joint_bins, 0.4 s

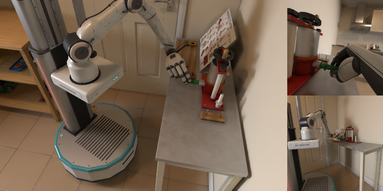R joints -65 56 93 -105 110 143, 528 350 797, 70 -27 -66, 26 -77 58, 15, tips 22 49 176, 34 86 178, 9 84 178, -14 61 80, -31 59 73. Torso joints 457. Base. Camera 827 -538 1594, -40 58 -71, 83 56 -1

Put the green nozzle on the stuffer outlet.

129 129 126 128 128 125 1 128 128 128 128 128 128 128 128 128 128 128 128 128 128 128 128 128 128 128
